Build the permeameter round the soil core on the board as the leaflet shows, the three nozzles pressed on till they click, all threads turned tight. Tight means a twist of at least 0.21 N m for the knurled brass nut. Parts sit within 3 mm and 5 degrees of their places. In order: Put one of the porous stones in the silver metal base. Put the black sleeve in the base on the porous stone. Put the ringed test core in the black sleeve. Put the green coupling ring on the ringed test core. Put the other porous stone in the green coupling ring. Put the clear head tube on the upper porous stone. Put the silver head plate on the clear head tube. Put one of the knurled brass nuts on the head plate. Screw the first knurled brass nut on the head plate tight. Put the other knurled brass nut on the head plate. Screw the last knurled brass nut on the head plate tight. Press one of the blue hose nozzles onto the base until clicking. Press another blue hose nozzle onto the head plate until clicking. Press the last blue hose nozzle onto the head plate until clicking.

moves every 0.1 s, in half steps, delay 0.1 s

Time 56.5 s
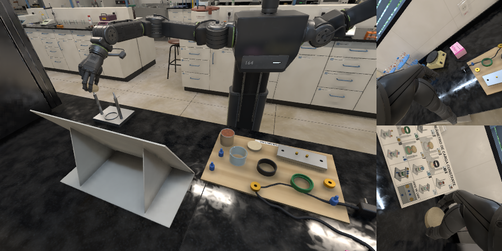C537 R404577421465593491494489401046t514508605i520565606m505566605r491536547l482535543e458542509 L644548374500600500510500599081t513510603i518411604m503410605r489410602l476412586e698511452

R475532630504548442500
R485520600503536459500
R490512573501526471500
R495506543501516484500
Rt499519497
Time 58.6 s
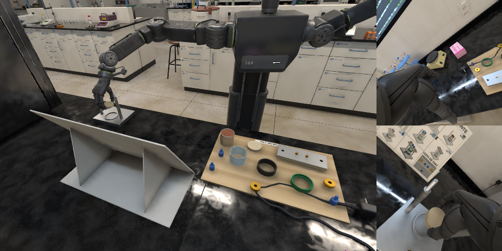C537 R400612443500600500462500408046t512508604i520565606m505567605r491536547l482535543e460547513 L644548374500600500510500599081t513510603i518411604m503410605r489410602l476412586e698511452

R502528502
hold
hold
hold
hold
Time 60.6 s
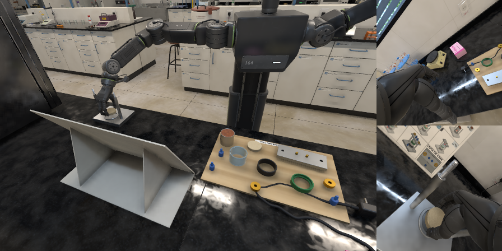C537 R401619443500600500462500408046t513508604i520565606m505567605r491536547l482535543e459549512 L644548374500600500510500599081t513510603i518411604m503410605r489410602l476412586e698511452

R500524500
R500522502
R502516502
hold
hold
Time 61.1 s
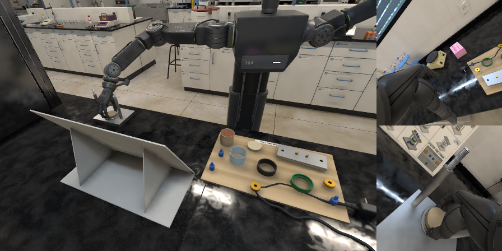C537 R401623443500600498461499408046t512508604i520565606m505567605r491536547l482535543e459551511 L644548374500600500510500599081t513510603i518411604m503410605r489410602l476412586e698511452

hold
R500504502
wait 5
R501502504t501510499i500496499m500495499
R501500504t499500500i500499500m500499500
Rt500499500i500501500m500501500
Rt500499500i500502500m500502500
Rt500499500i500503500m500503500
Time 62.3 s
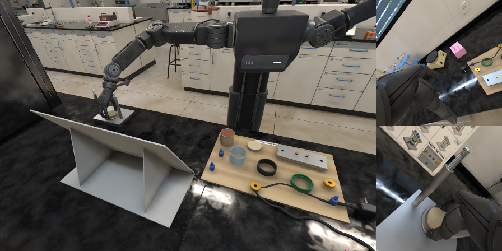C537 R401623443500600498462498408048t512505604i520565606m505567605r491536547l482535543e459551511 L644548374500600500510500599081t513510603i518411604m503410605r489410602l476412586e698511452

R502498502t500498500i500503500m500503500
Rt500493500i500512500m500510500r500498502l500499503
Rt501489500i500515500m500517500r500497503
Rt501492500m500516500r500499505l500499505
Rt501497500m500506500r500500504
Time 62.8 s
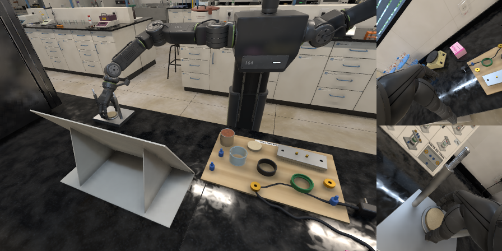C537 R401623443500600499462499408067t512499605i520578606m505578605r491534549l481534545e459550511 L644548374500600500510500599081t513510603i518411604m503410605r489410602l476412586e698511452

R501498504t500505500i500496500m500496500r500500505l501499504
R499496506i500496500m500495500
R499494508t500504500i500496500m500495500
Rt500504500i500497500m500495500
Rt500504500i500497500m500495500
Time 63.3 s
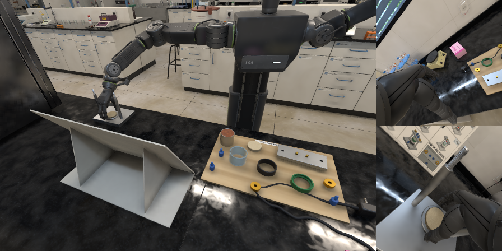C537 R401623444500600499461499408067t513500605i520578606m505581605r491534555l482533550e459550512 L644548374500600500510500599081t513510603i518411604m503410605r489410602l476412586e698511452

Rt500504500i500497500m500495500
Rt500504500i500497500m500495500
Rt500504500i500496500m500495500
Rt500504500m500495500
Rt500504500i500496500m500495500
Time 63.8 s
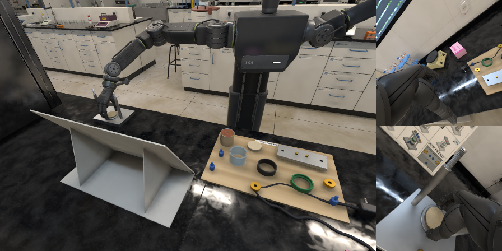C537 R400622444500600499461499408055t513506605i520573606m505573605r491534555l482533550e459550512 L644548374500600500510500599081t513510603i518411604m503410605r489410602l476412586e698511452

Rt500504500i500496500m500495500
Rt500504500i500496500m500495500
Rt500504500i500496500m501500500
Rt500499500i500495500
Rt500499500i500500499m500499500
Rt500505499i500499499m500496499
Rt500508499i499497499m500495499r500500498l500500498
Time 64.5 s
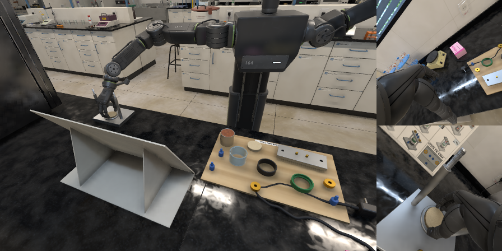C537 R400622444500600499461499408047t513509605i520567605m505569606r491534555l482533550e459550512 L644548374500600500510500599081t513510603i518411604m503410605r489410602l476412586e698511452

hold
Rt500507499i500496500m500495499r500500497
Rt500507500i500496500m500495499l501500498
Ri500496500m500494499r500501498
R500502500t500506500
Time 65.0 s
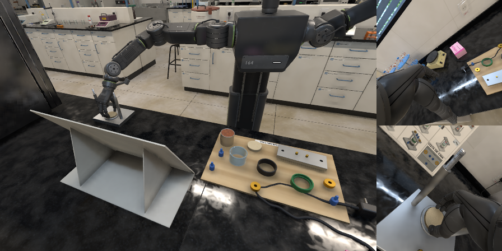C537 R401622444500600499461499408039t513514604i520564605m505567605r491534552l482533547e459550512 L644548374500600500510500599081t513510603i518411604m503410605r489410602l476412586e698511452

R500502500t501507499i500497500r500501498l500501499
R500502500t501508499i500497500m500494499l500501498
Rt501509499i500497500m500493499r500500498
hold
Rt501510499r500501498l500501498
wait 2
R500500502t501507499i499499500m500496499
R500498500t500497501i500507501m500504500r500500501l501499502
Rt500486500i500516500m500513500r500498506l501498505
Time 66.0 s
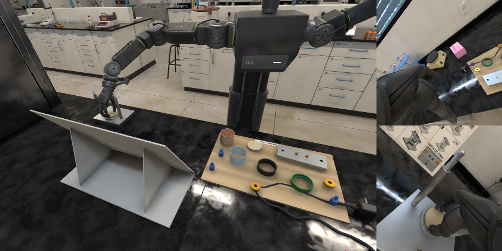C537 R400622444500600499461499408038t513514604i520563605m506566605r492535548l482535543e459550512 L644548374500600500510500599081t513510603i518411604m503410605r489410602l476412586e698511452

Rt500482500i500518500m500516500r500499504l500499503
Rt500481499i500513499l500500502
Rt500491499r500500502l500500501
Rt500498500
Rl500500501
